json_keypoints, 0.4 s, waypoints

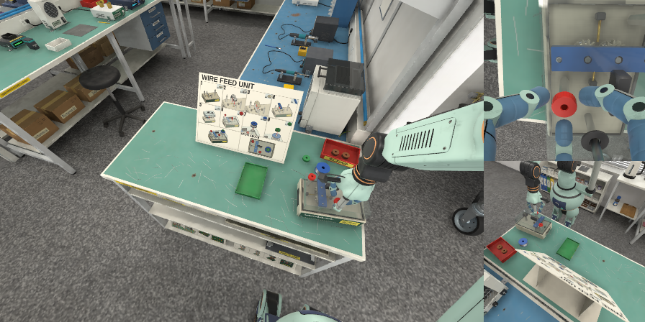R 380 17 946, 0 0 -100, 93 -36 0, 33, tips 0 -25 146, 21 12 146, -21 12 146. Base. Camera 41 232 1525, 55 18 -82, 31 -95 0
{"arm": {"points": [379.6, 16.5, 1066.0, 355.3, 26.4, 945.9, 404.9, 7.1, 946.1], "thumb": [0.0, -24.7, 146.4], "index": [21.4, 12.2, 146.3], "middle": [-21.4, 11.8, 146.0]}, "base": [0.0, 0.0, 0.000]}

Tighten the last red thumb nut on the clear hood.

{"arm": {"points": [379.8, 16.4, 1066.3, 357.7, 2.2, 946.2, 402.4, 31.6, 946.4], "thumb": [0.0, -24.7, 145.6], "index": [21.7, 11.9, 146.4]}}
